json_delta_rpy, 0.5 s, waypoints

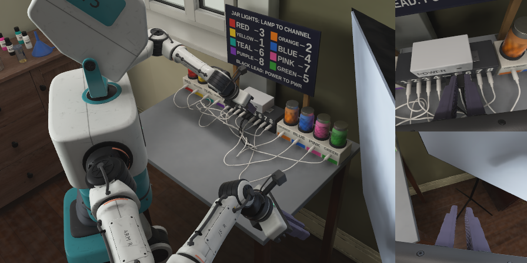R 471 -350 952, 65 0 -76, 0 -100 0, 17. L 581 276 883, 55 30 -78, 47 -88 0, 14. Base. Camera 120 -908 1801, 16 77 -62, 96 -27 -9

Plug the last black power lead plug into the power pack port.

{"right": {"position": {"x": 0.0, "y": 0.1, "z": 0.0}}, "left": {"position": {"x": 6.3, "y": 3.0, "z": 0.9}, "rotation": {"roll": -0.1, "pitch": -0.5, "yaw": -0.5}, "grip": 0.00}, "base": {"forward": 0.2, "left": 0.1, "turn_left": 0.0}}
